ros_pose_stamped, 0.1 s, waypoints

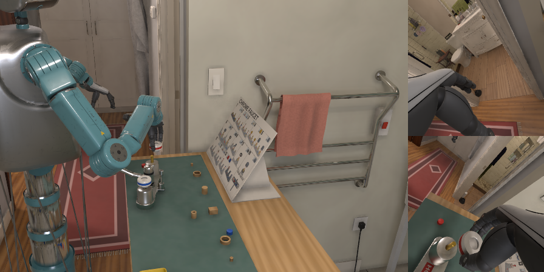R 407 -141 155, 1 0 -100, 68 73 1, 41, tips 16 17 125, 24 74 125, 6 74 126. L 372 336 162, 0 0 -100, -98 -20 0, 96, tips 15 12 123, 21 -106 124, 4 -106 125. Base. Camera -210 -1383 780, 52 76 -39, 83 -55 2
right_pose: {position: {x: 0.4074, y: -0.1407, z: 0.1547}, orientation: {x: 0.367, y: 0.930, z: 0.004, w: 0.005}}
right_gripper: {position: 0.0414}
right_thumb: {thumb_x: 0.0155, thumb_y: 0.0174, thumb_z: 0.1246}
right_index: {index_x: 0.0242, index_y: 0.0737, index_z: 0.1255}
right_middle: {middle_x: 0.0064, middle_y: 0.0738, middle_z: 0.1257}
left_pose: {position: {x: 0.3716, y: 0.3356, z: 0.1620}, orientation: {x: -0.774, y: 0.633, z: 0.000, w: 0.001}}
left_gripper: {position: 0.0960}
left_thumb: {thumb_x: 0.0151, thumb_y: 0.0120, thumb_z: 0.1231}
left_index: {index_x: 0.0212, index_y: -0.1057, index_z: 0.1242}
left_middle: {middle_x: 0.0041, middle_y: -0.1062, middle_z: 0.1253}
base: {forward: 0.0000, left: 0.0000, turn_left: 0.000}

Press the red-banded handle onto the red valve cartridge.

right_pose: {position: {x: 0.4057, y: -0.1367, z: 0.1557}, orientation: {x: 0.366, y: 0.931, z: 0.005, w: 0.004}}
right_gripper: {position: 0.0272}
right_thumb: {thumb_x: 0.0161, thumb_y: 0.0257, thumb_z: 0.1234}
right_index: {index_x: 0.0236, index_y: 0.0694, index_z: 0.1251}
right_middle: {middle_x: 0.0064, middle_y: 0.0693, middle_z: 0.1245}
left_pose: {position: {x: 0.3715, y: 0.3356, z: 0.1624}, orientation: {x: -0.774, y: 0.633, z: 0.000, w: 0.001}}
base: {forward: -0.0002, left: 0.0000, turn_left: 0.000}
